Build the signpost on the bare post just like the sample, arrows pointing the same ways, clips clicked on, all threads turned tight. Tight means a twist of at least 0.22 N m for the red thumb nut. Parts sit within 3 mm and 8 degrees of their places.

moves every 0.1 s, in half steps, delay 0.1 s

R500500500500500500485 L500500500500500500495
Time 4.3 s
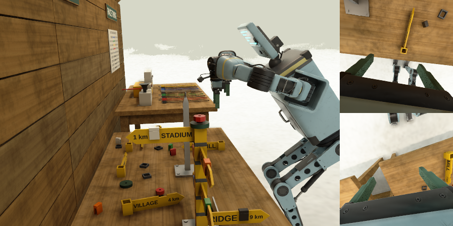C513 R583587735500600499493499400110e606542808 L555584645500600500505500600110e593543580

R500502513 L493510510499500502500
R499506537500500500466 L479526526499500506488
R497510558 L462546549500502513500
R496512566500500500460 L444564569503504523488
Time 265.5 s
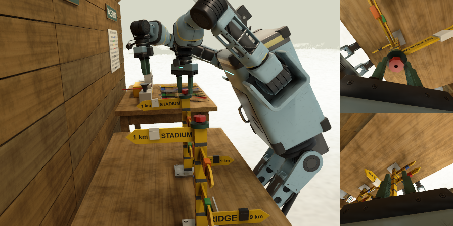C513 R468539624508600495536502593028e512506682 L513556588500600500416500555044e531476518

L498500499500496500500
hold
hold
hold
L498500499500500500495
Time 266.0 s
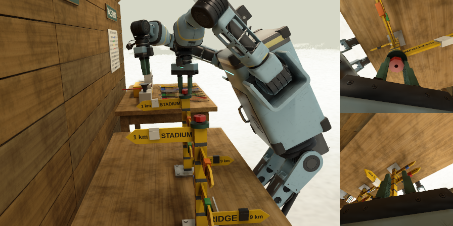C513 R468539624508600495536502593028e512506682 L513556588500600500414500550033e532475518

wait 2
L500500500500548500500e457550474
L499500502500596500500e427594458
L499500502503614499500
L499500502503614499500
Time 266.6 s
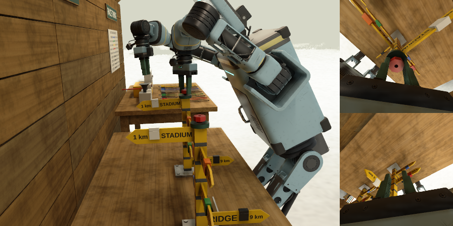C513 R467539624508600495536502593028e512506682 L513556588499600500444500583033e524484514

L500500500502616501500
L500500500503614499500e479538493
L500500500501614498500
L500500500503614499500
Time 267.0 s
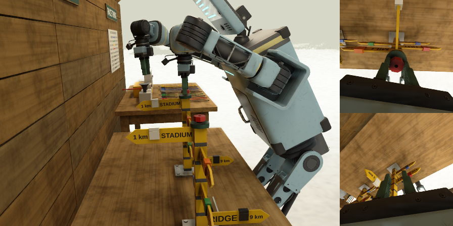C513 R468539624508600495536502593028e512506682 L513556588500600500535500594033e517497511

L500500500503614499500e485534495
L500500500503614499500
L500500500503614499500
L500500500501614498500e489526499
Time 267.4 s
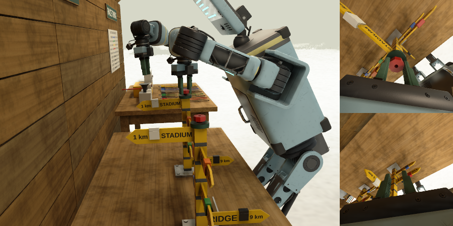C513 R468539624508600495536502593028e512506682 L513557588500600500593500536033e513504511

L500500500501608498500e495512502
L500500500501606498500
L500500500501608498500
L500500500501612498500e490528502
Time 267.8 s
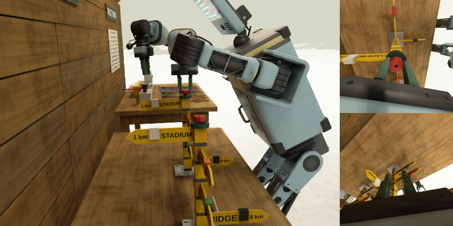C513 R468539624508600495536502593028e512506682 L513557588500600500590500457033e512509511

L500500500501612498500
L500500500501614498500e492524503
L500500500501614498500
L500500500501614498500
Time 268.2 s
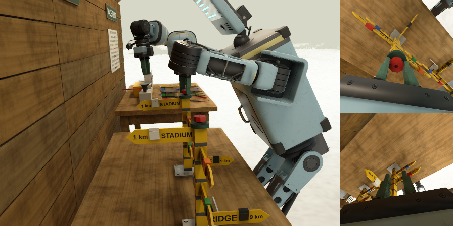C513 R468539624508600495536502593028e512506682 L513557588500600500529500404033e510514512

L500500500501614498500e492528507
L500500500501614498500
L500500500501614498500e496518505
L499500502501614498500
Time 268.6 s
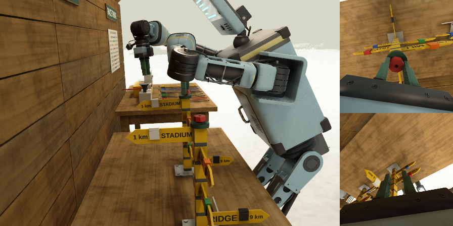C513 R468539624508600495536502593028e512506682 L513557588500600499447499415033e508520513

L499500502501614498500
L499500502503612499500
L499500502503576499500
hold
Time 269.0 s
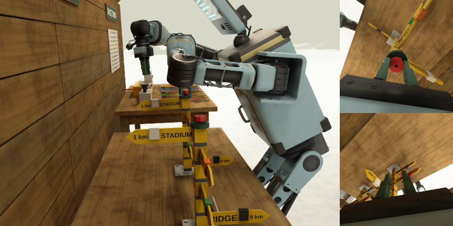C513 R468539624508600495536502593028e512506682 L513557587499600499405499469033e508524514

L499498502501506498500
hold
hold
L499498502500498500511
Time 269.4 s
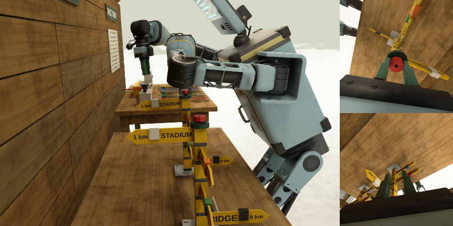C513 R468539624508600495536502593028e512506682 L513557587499600499403499476033e507525515

hold
hold
L500500500501500498500
L501502498501498498500e502492496
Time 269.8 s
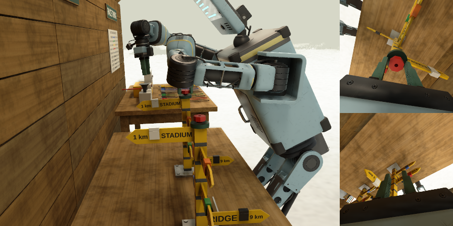C513 R468539624508600495536502593028e512506682 L513556588500600499403499475044e507524515

L501502498500462500500e508460486
L500500500500416500500
L500498500500392500500e508462493
L500502500498386499500
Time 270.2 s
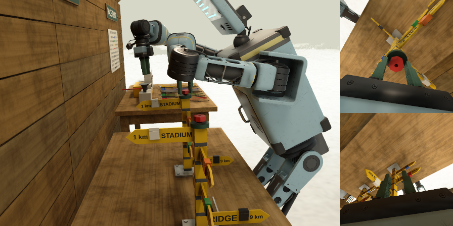C513 R468539624508600495536502593028e512506682 L513557588500600500421500439044e509519513

L500498500500386500500
L500498500500388500500e508474497
L501500498498388499500
L500500500500386500500e511468496
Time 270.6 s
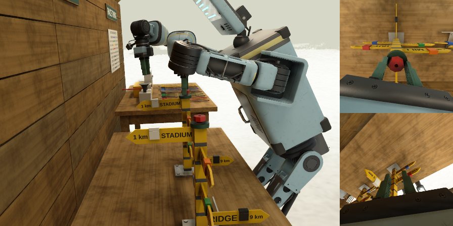C513 R468539624508600495536502593028e512506682 L513557588500600500493500400044e510513512

L499500502500386500500
L500500500498386499500
L500502500498390499500
L500500500500394500500
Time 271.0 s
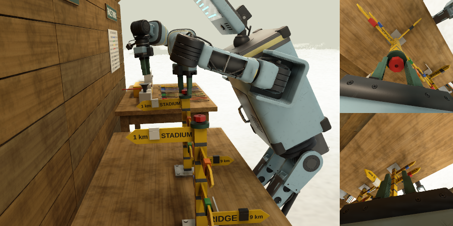C513 R468539624508600495536502593028e512506682 L513557588501600500570499428044e512507511

L500500500500394500500
L500500500500390500500
L500498500498386499500e515466500
L500498500498386499500
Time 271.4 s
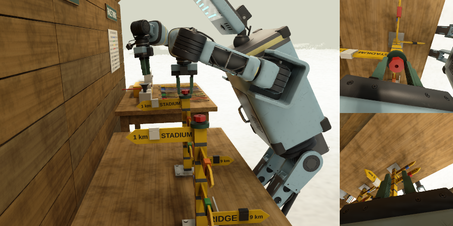C513 R468539624508600495536502593028e512506682 L513557588501600500599499512044e515501511

L500500500500388500500e518464499
L500500500500388500500
L500500500500386500500e520462505
L500500500498384499500
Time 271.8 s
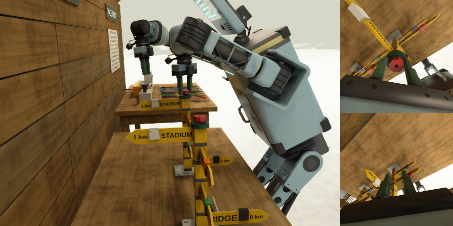C513 R468539624508600495536502593028e512506682 L513557588500600501558499582044e519493511

L500500500498386499500e523462508
L500500500500388500500
L500500500499386502500e526460510
L500500500500386500500
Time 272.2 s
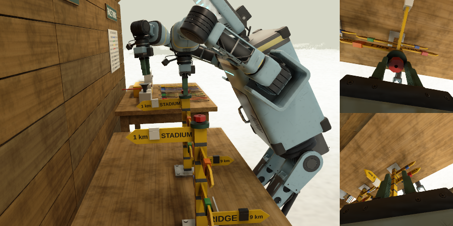C513 R468539624508600495536502593028e512506682 L513557588500600500488500599044e522487513

L500500500500386500500e530458516
L500500500500388500500
L500498500500416500500
L500500500500462500485
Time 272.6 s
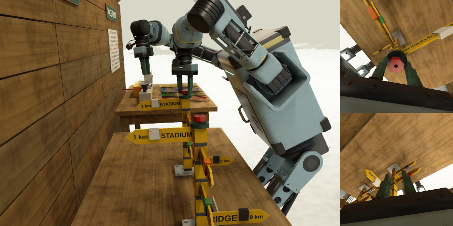C513 R468539624508600495536502593028e512506682 L513557588500600500416500554044e529478517

hold
hold
L498500499
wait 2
L498500499500546500500
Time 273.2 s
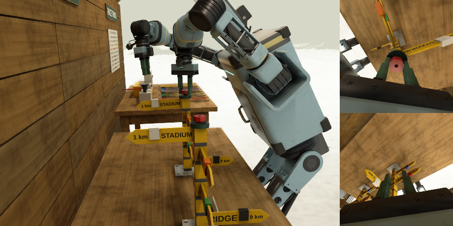C513 R468539624508600495536502593028e512506682 L513557588500600500414500551033e530477517

L498500499500594500500
L498500499500612500500
L498500499500612500500e472542485
L500500500502614501500
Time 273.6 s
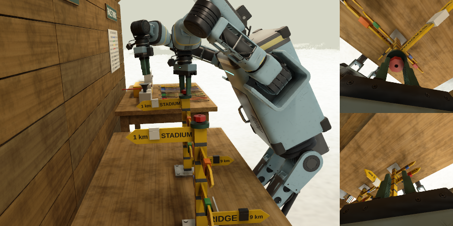C513 R468539624508600495536502593028e512506682 L513557588500600500462500593033e523486513

L500500500502614501500e476538489
L499500502501614498500
L499500502501614498500e479536493
L499500502503612499500
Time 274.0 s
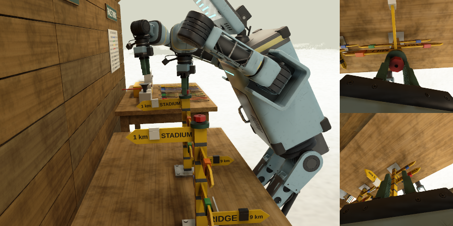C513 R468539624508600495536502593028e512506682 L513557588500600500545500589033e518494512

L499500502503614499500e483536494
L499500502503614499500
L499500502503614499500e485534495
L499500502503614499500
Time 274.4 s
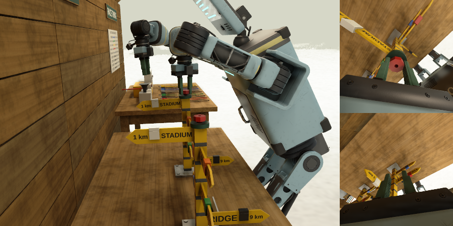C513 R468539624508600495536502593028e512506682 L513557588500600500596500526033e515502511

L499500502501614498500
L499500502501612498500e488530503
L499500502501614498500
L500500500501616498500
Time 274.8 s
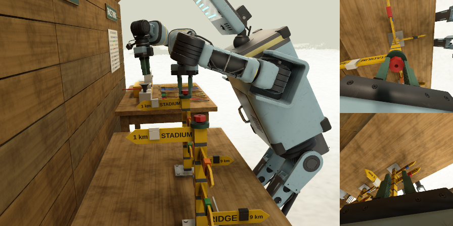C513 R468539624508600495536502593028e512506682 L513557588500600500584500446033e512508511

L500500500501616498500e490530502
L500500500501614498500
L500500500501614498500e493522506
L500500500501614498500
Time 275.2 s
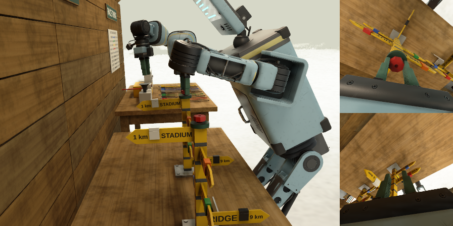C513 R468539624508600495536502593028e512506682 L513557588500600499515499401033e510514512

L500500500501614498500
L500500500501614498500e494524504
L500500500500614500500
L500500500502614501500
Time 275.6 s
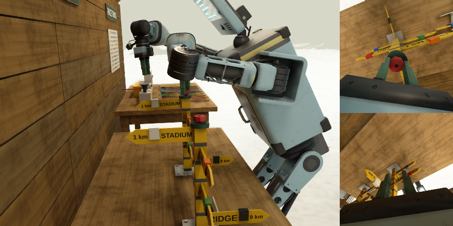C513 R468539624508600495536502593028e512506682 L513557588500600499435499424033e508520513

L500500500503606499500e496522505
L500500500501568498500
hold
hold
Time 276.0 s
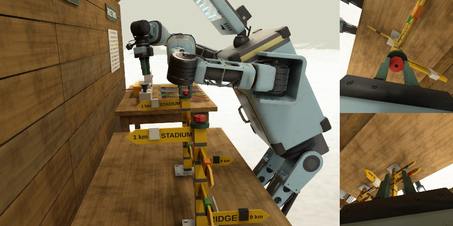C513 R468539624508600495536502593028e512506682 L513557588499600499403499475033e508523514

hold
L500500500500500500511
hold
hold
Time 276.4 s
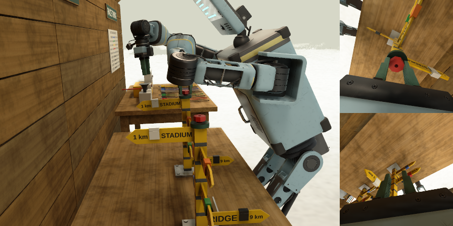C513 R468539624508600495536502593028e512506682 L513557588499600499403499475041e508523514

hold
L500500500501492498500e503490495
L500500500500454500500e509462491
L500498500500410500500e509454489
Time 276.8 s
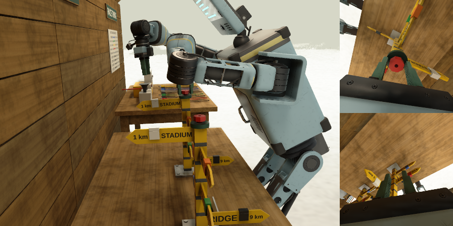C513 R468539624508600495536502593028e512506682 L513557588500600499408500462044e509519513

L500498500500390500500
L500500500500386500500e508474493
L500500500500386500500
L500500500498386499500e509472495
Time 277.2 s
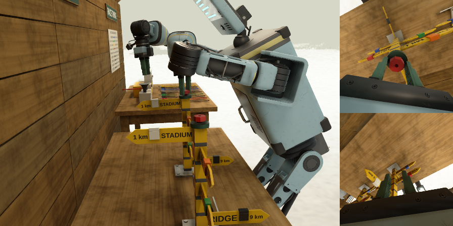C513 R468539624508600495536502593028e512506682 L513557588500600500466500406044e510513512

L500500500498388499500
L500500500500386500500e511470496
L500500500500390500500
L500500500500394500500
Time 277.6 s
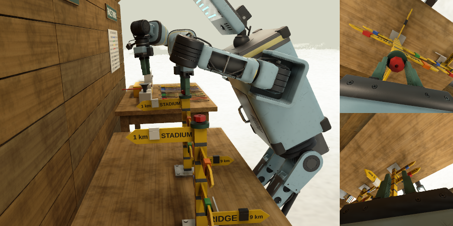C513 R468539624508600495536502593028e512506682 L513557588500600500547500412044e512506511

L500502500500394500500
L500500500498390499500
L500498500498386499500
L500498500500388500500e514470498
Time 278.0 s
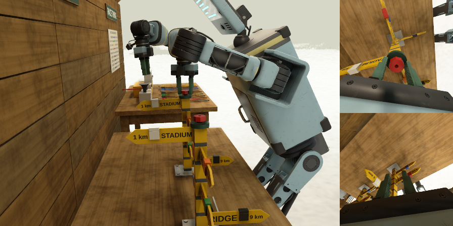C513 R468539624508600495536502593028e512506682 L513557588500600500596500473044e514502511

L500500500500386500500
L500500500500386500500e518464504
L500500500500386500500
L500500500500386500500e521462503
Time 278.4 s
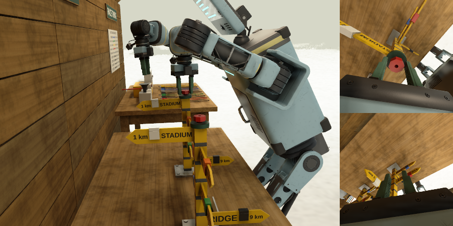C513 R468539624508600495536502593028e512506682 L513557588500600501584500554044e518495511

L500500500498386499500
L500500500498386499500e522462510
L500500500500386500500
L500500500500386500500e528460511
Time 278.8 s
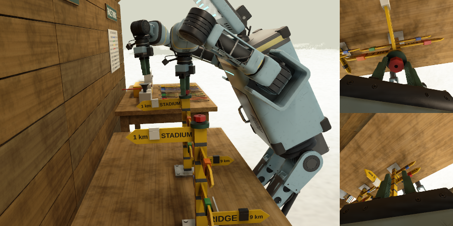C513 R468539624508600495536502593028e512506682 L513557588500600500515500599044e523487513

L501500498500386500500
L500498500500388500500e530458516
L500500500500388500500
L500500500500390500500e533460524
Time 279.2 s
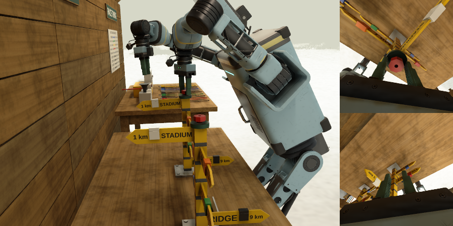C513 R468539624508600495536502593028e512506682 L513557588500600500435499576044e529478517

L500502500500426500500
L500498500500470500485
hold
hold
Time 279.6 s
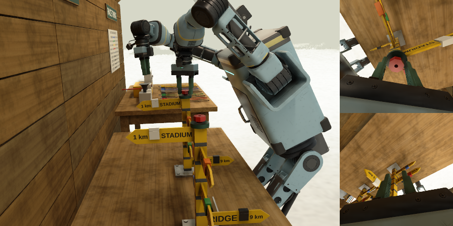C513 R468539624508600495536502593028e512506682 L513557588500600500414500551033e532474519

hold
hold
L498500499500500500495
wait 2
L500502500500548500500e455554473
L500500500500594500500e425596457
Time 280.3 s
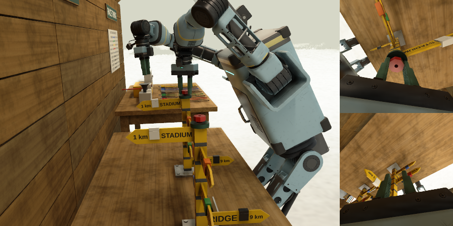C513 R468539624508600495536502593028e512506682 L513557588499600500421500561033e529478516

L500500500501614498500
L499500502503614499500
L499500502503614499500
L500500500503614499500e480538491
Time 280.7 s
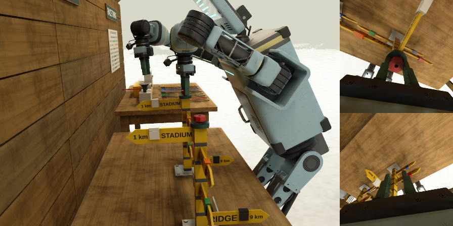C513 R468539624508600495536502593028e512506682 L513557588499600500493500600033e519493512

L500500500503614499500
L500500500503614499500
L500500500503612499500e485534495
L500500500503614499500
